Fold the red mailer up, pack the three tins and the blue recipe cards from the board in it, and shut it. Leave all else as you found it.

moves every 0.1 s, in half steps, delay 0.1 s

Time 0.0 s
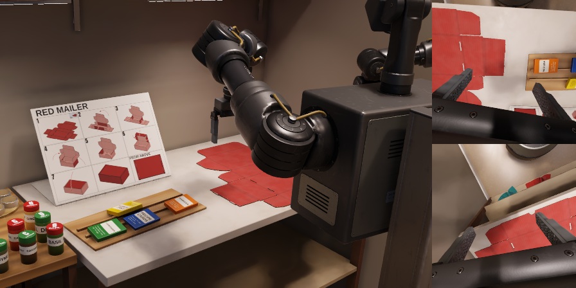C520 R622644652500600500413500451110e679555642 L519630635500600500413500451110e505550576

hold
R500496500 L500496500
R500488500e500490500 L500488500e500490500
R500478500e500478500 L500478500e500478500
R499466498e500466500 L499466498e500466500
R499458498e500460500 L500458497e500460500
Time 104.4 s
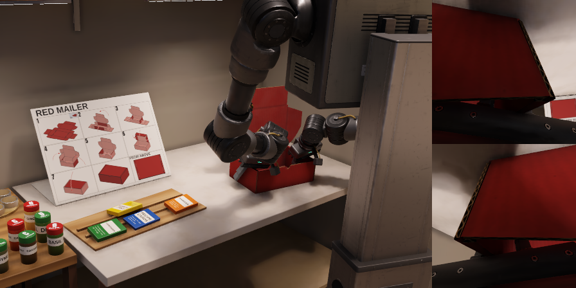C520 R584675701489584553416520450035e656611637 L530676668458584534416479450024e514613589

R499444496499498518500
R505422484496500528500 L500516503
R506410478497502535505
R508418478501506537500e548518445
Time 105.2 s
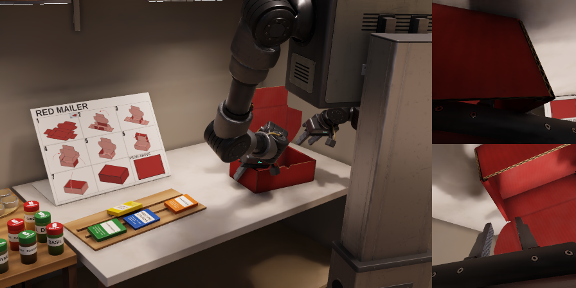C520 R587649693460571557411484458040e674616620 L530676668458584534416479450024e514613589

R509462485505518536500
R509460485508518537500
R511460484508518537500
R509462485504516535500
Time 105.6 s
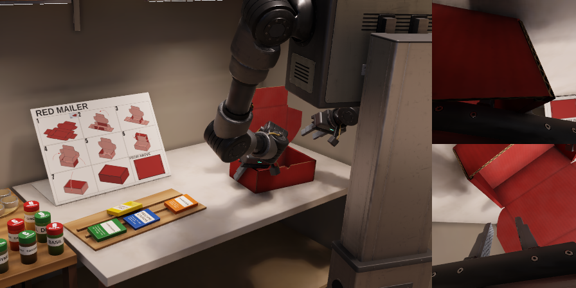C520 R589640689451557566413463468040e679617610 L530676668458584534416479450024e514613589

R505460491501518534508
R499460496497518532500
R493460501494518532500
R485456507489518529500
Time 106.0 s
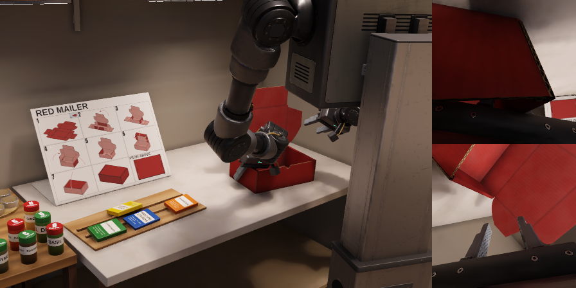C520 R589630687447545572422440480048e679619602 L530676668458584534416479450024e514613589

R481456512484518528500
R472454516480516526500
R467456520475516527500
R466454521474516525500
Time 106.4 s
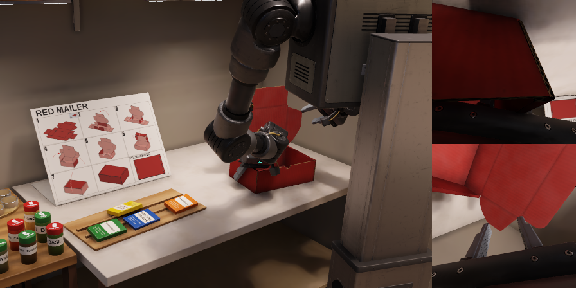C520 R585622690447545572432427497048e670621604 L530676668458584534416479450024e514613589

R466456521474516525500
R467456523474516525500
R467454523474516525500
R467452523474516525500
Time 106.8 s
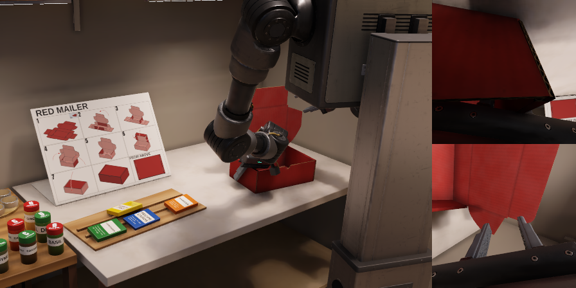C520 R578612694447549570448417519048e658621610 L530676668458584534416479450024e514613589

R466454521474516525500
R465454520474516525500
R464460523474514522500e398488505
R457482536479512519500e425484520
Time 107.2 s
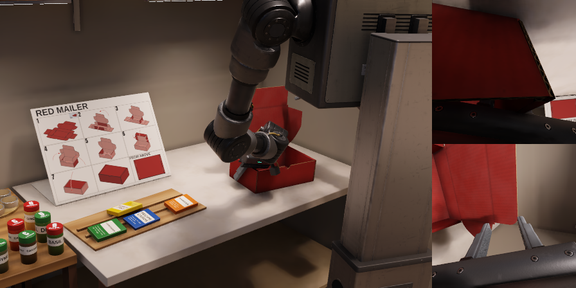C520 R571602697446551566466414539048e640619613 L530676668458584534416479450024e514613589

R452512550487508513500e464484535
R460538549e497490535
R471550538500500503484e512494521
R484544522505500504500
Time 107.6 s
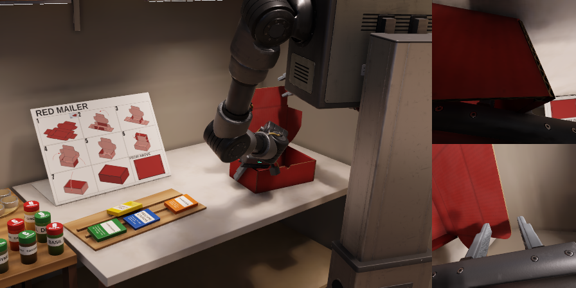C520 R562608706445552565473415545048e637617619 L530676668458584534416479450024e514613589

R493528511509500505482
R503516500509500505500
R508518494508500504490
R508524491507500502500
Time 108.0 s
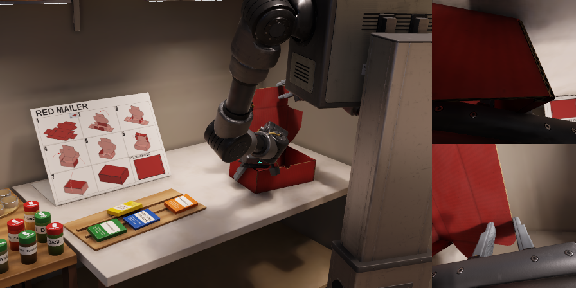C520 R562608706442543569478410538030e641618617 L530676668458584534416479450024e514613589

R510530490507500502492
R512536486508500504500
R513546485511500504488
R512556486512500506500
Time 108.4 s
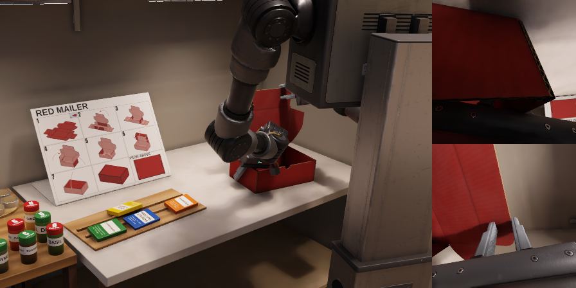C520 R564608702440530574485405527023e646620610 L530676668458584534416479450024e515613589

R510570487512500506486e538512458
R507580492515500506500 L498516501
R505590496515500506475
R500582503516500508500
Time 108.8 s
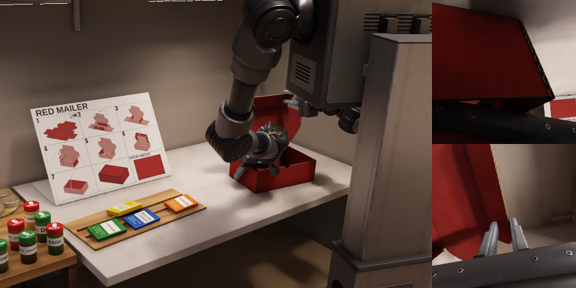C520 R567617699438512577494401511003e653622601 L530676668458584534416479450024e514613589

R500542503524500514500
R502528499527500515500
R503520500525500513500 L498518501
R501514504516500508500
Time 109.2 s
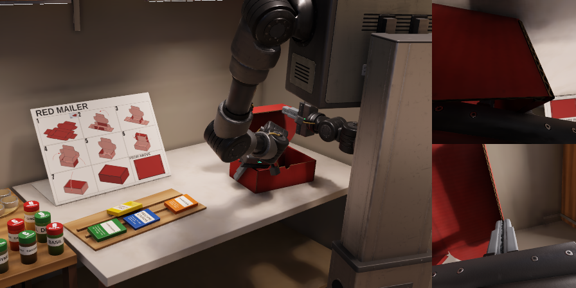C520 R567623698438491578505400492002e653622599 L530676668458584534416478450024e514613589

R499508506
hold
hold
R498502504495500496521 L498506504504502505512
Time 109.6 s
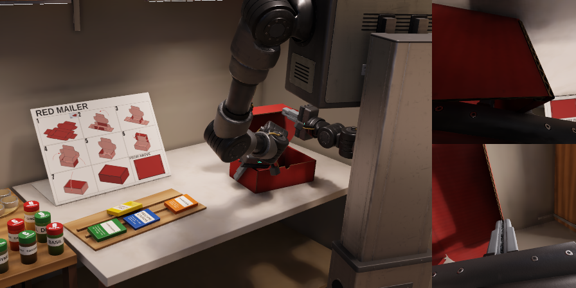C520 R567623698438488577506401490002e653622600 L530676668458584534416479450024e514613589

R500500503489500493500 L498494507
R507494492484500489500 L501474507508502501500
R516490478480500487500 L504454502514502495500
R531484458475500484500 L513428490520502487500
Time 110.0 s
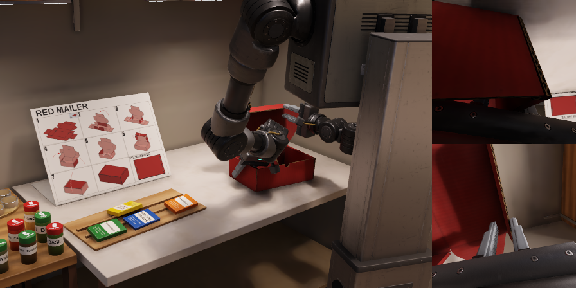C520 R568622697437500578500400500023e656623597 L530671669459583538415481450036e510612590

R542482447474500480540 L513414480525502483500
R543488457480498475540 L492420471524502482500
R534500479491496469539 L466444463518500481500
R526508498497494464500 L440464455512500483500
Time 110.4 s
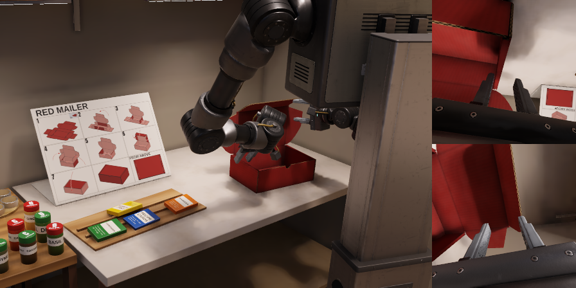C520 R576620689438522576482403514066e663622592 L528656663470581551414500449036e493608586

R522510503502494463500 L423478453509500485500
R524510502503494465500 L420484453509500488500e486532344
R523510500501496469500 L425486452507500489500e508528347
R521510501502496470500 L432490451504498492540e527522365
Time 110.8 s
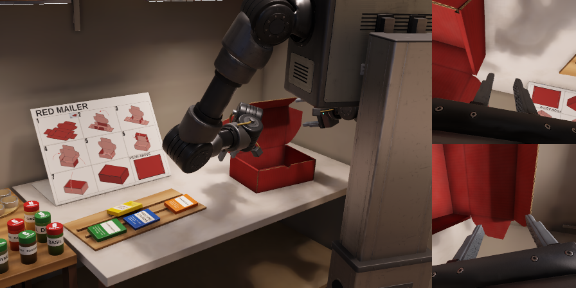C520 R581622689443536574458410512076e666622596 L513652654478580555414511450036e489613558

R521510504502494470500 L437498448497496492540e560526385
R522510506501494472500 L442502444492496493540e601532409
R524510504501494469500 L439510428485494494540e643536433
R525510503502494466500 L440516412476490496540e668530472
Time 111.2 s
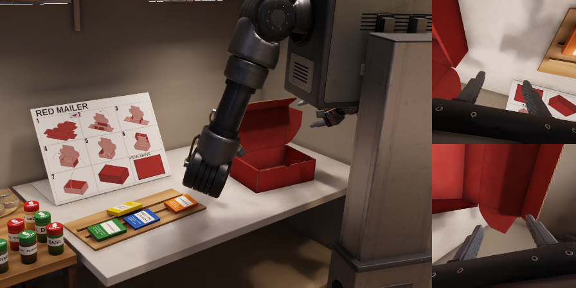C520 R586624690448547572440421508076e668622599 L501652642481584550416513447081e510620538

R527512502502494463500 L438520404472488496529e662518506
R528510504502494460500 L441522401469488496500e629508527
R528510506502496460500 L441520404469488496500e572502528
R528510506502496463500 L442518408469488496500e530500520
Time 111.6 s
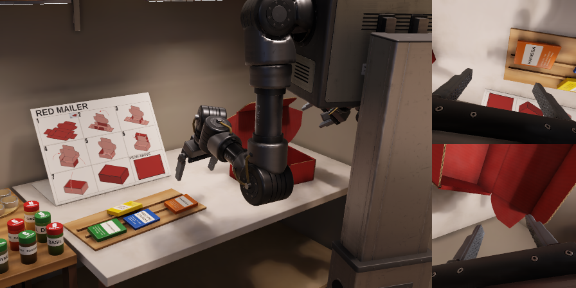C520 R592626690461559571418442504076e666621603 L488657619481594528422503437110e540622542

R526510505502494463500 L459510441480492497500e502500509
R528510504502494463500e469494552 L482502476e490502500
R520508503500496474500e468496540 L496498498e488502497
R508506501 L500498503498500501500e490500497
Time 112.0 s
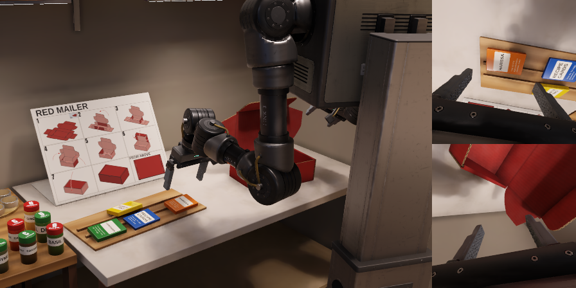C520 R596627691471565570409459500076e661621610 L484658614481596522423499436110e541622543

Le492500499
hold
hold
L497534502500494500500
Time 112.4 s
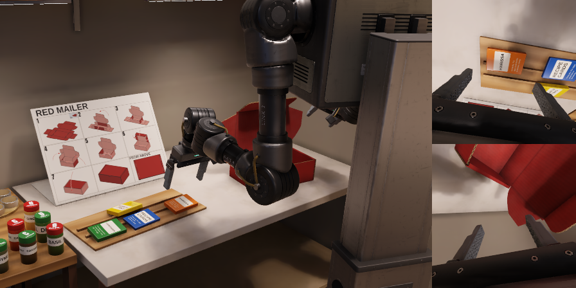C520 R597628691472566570408460500076e660620611 L484659614481596521424499435110e540622542

L496566505502488499500
L496576501500488497500
L496562501500492497500
L498546501
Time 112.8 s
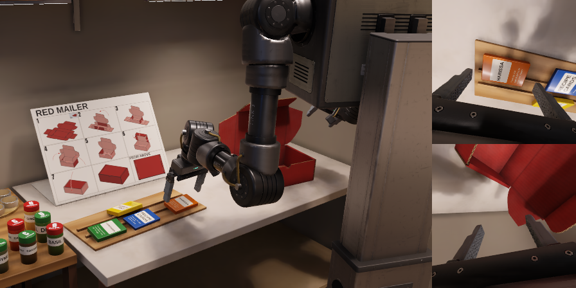C520 R596628691472566570408460500076e660620611 L483671614480596520428500430110e528621534

L501532502500498500500
L503518500
hold
hold
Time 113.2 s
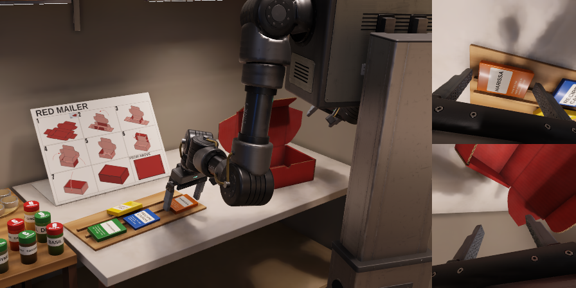C520 R597628691472566570408460500076e660620611 L484676614480596519429499429110e524621533

L500500500500500500468
hold
hold
hold
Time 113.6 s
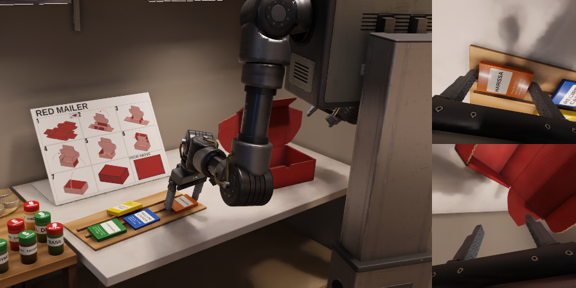C520 R597628691472566570408460500076e660620611 L484676615480596519429499429089e524621533

hold
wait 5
L500498497
L499498496
hold
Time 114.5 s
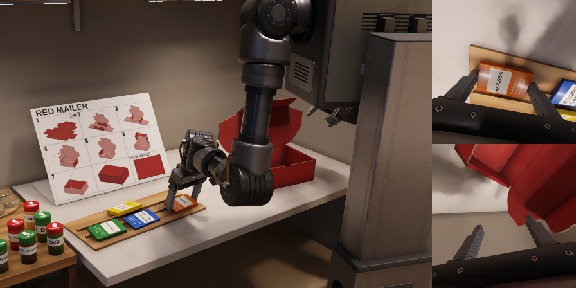C520 R597628691472566570408460500076e660620611 L484676614480596519429499429089e525621533

hold
hold
L506458505
L515422513500502500500
L537422537500506500500
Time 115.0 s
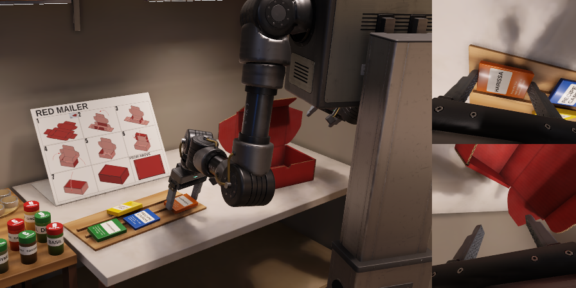C520 R596628691472566570408460500076e660620611 L484670615480596520429500430089e530622535

L558446562500508500500
L570462577500510500500
L574468582500512500500e474504558
L578472584500512500500e485504572
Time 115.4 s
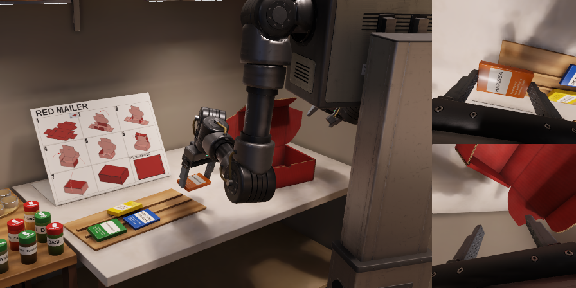C520 R597628691472566570408460500076e660620611 L496660627481596521425499434089e524622544

R500500500 L580470584502512499500e493500576
R503500500 L582468586500512497500e498498582
L582470583500510497500e502494584
L581478579500510500500e504492583
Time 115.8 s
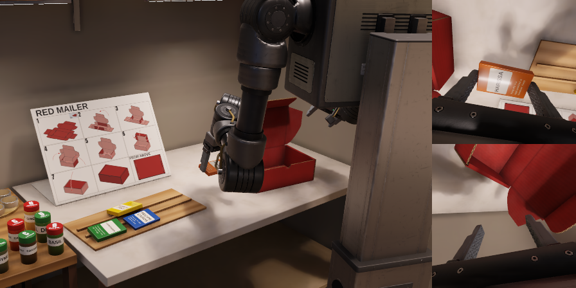C520 R597628691472566570408460500076e660620611 L512654644483596522420500440089e522622560

L583484578500508500500
L587490577502508499500
L592494573502506499500
L593498572502506499500
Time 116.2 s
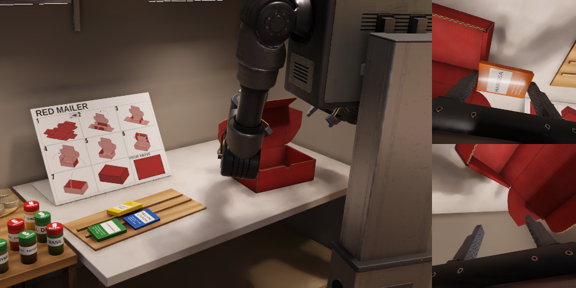C520 R597628691472566570408460500076e660620611 L530651660484596523417499445089e523619577

L592500570
L588504568499504498500
L582512563499504498500
L561540546502504499500
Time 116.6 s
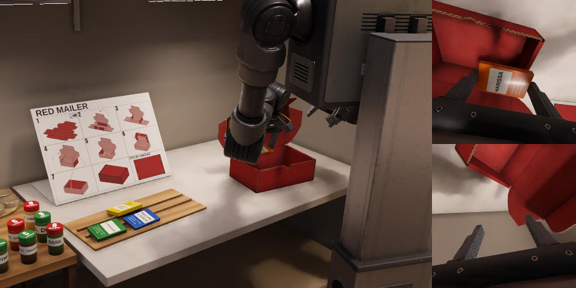C520 R597628691472566570408460500076e660620611 L549652674485596523415499447089e529612594

L534572524
L511598507
L500606500
L498586497
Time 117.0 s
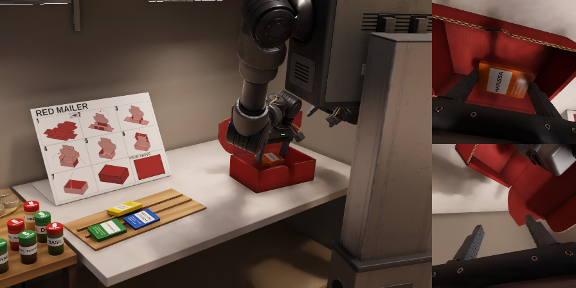C520 R597628691472566570408460500076e660620611 L555667679485596523415499448089e527610598

L499556498
L502526499
hold
hold
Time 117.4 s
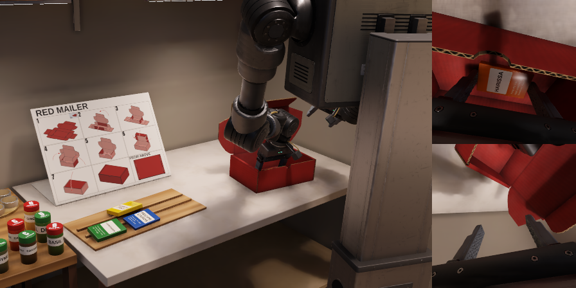C520 R597628691472566570408460500076e660620611 L555677679485596524414499448089e528610599

hold
hold
L497502500500500500513
hold
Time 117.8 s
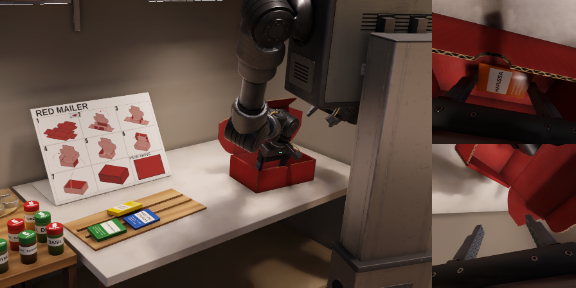C520 R597628691472566570408460500076e660620611 L555677679485596524414499448090e528610599

hold
L500500500
hold
hold
L500476500
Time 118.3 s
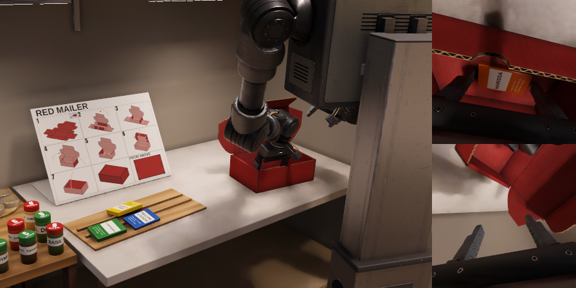C520 R597628691472566570408460500076e660620611 L555677679485596524414500448102e527610599

L500436500
L500404500
L499394498
L485408487502500506500
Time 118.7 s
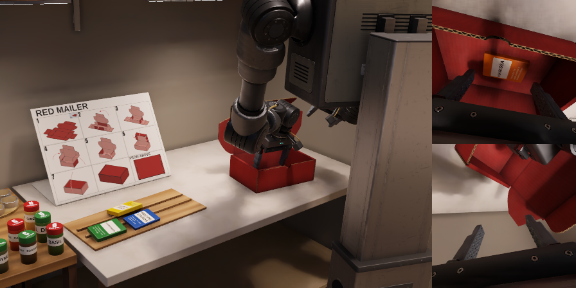C520 R597628691472566570408460500076e660620611 L555663679485596524414500448102e528611597

L462430467505502514500
L437458445510502523500
L420476433512502529500
L411486427512502529508e402502452
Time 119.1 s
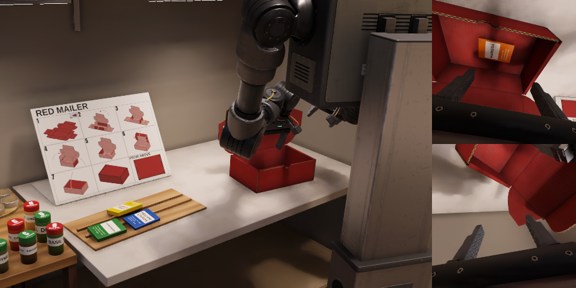C520 R597628691472566570408460500076e660620611 L546650671476592530414494449102e516613590

L408492427508500524500e404498445
L409498429507496515500e414498435
L409504431502494506500
L406508434499492498500
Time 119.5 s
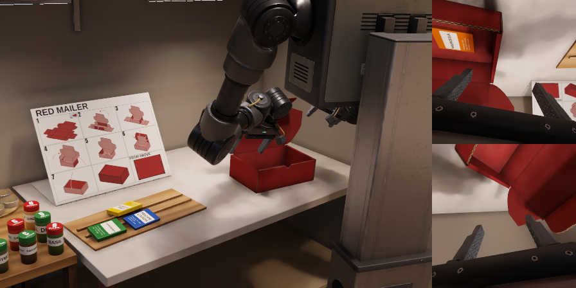C520 R597628691472566570408460500076e660620611 L528649657463586535416485448110e498613577

L404510438498490494500
L405510439497490492500
L405510439497490492500
L408512440498490491500
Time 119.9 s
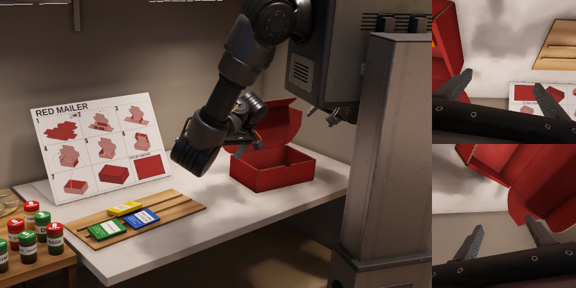C520 R597628691472566570408460500076e660620611 L508651644465588531419488443110e494615556

L406510441498490491500
L406508441497490492500
L405508439497490492500
L406510441498490491500
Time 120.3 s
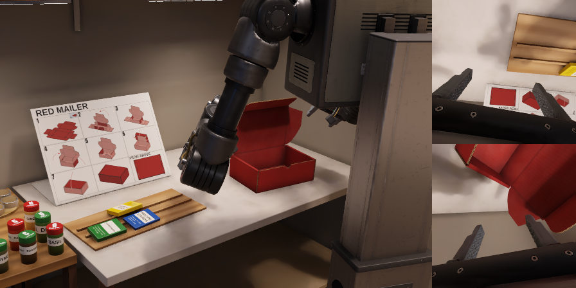C520 R597628691472566570408460500076e661620611 L486653630470591527423493437110e508619540

R500500500 L406510441497490492500
L406510441498490494500
R498500501 L405508442498490494500
L404510441497488492500
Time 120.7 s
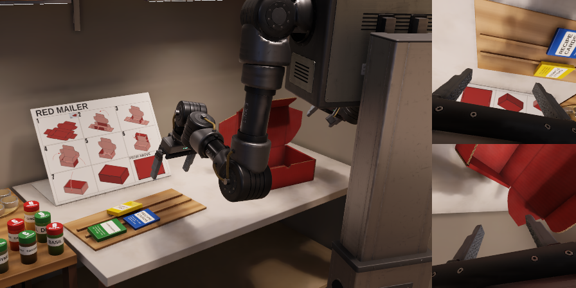C520 R597628691472566570408460500076e660620611 L469655619473593524426496433110e531623548

L406510441497488492500
R500500500 L408510443497490492500
L408508443495490491500
L428506459497492492500
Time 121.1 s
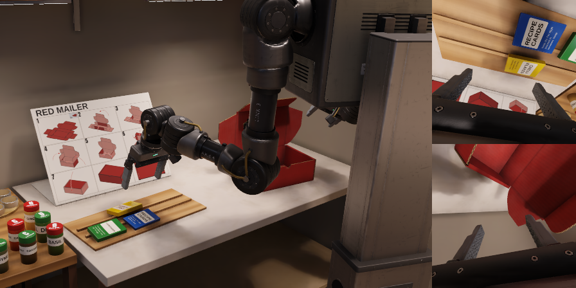C520 R596628691472566570408460500076e660620611 L449657606477595520431499427110e528622563

L463502481
hold
L502498503
R503500500 L501498502
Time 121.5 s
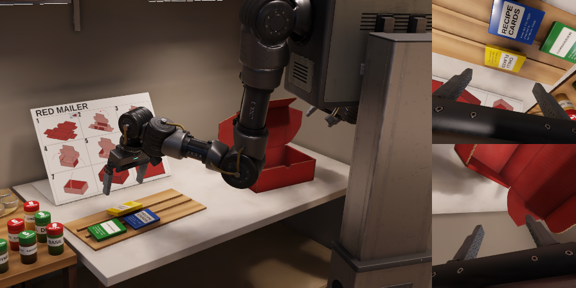C520 R596628691472566570408460500076e660620611 L442658602479596519433500426110e525621565

hold
hold
hold
hold
